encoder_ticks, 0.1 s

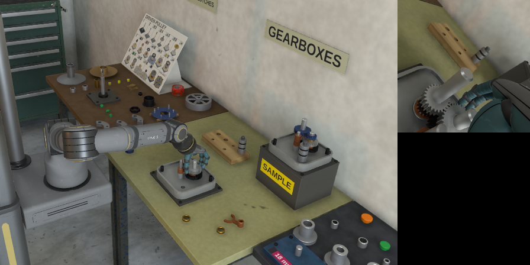R joints 103 64 88 120 -74 39 11, 446 -166 68, 0 2 -100, 99 12 0, 53, tips 13 6 105, 20 71 106, 5 72 105. Torso joints 537. Base. Camera -259 -1198 947, 49 71 -51, 84 -53 6
3220,2777,3046,3417,1208,2488,2168,53,13,6,105,20,71,106,5,72,105,537,0,0,2048

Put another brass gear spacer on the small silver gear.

3222,2776,3050,3416,1212,2491,2166,54,13,6,105,20,73,106,5,73,105,537,0,0,2048
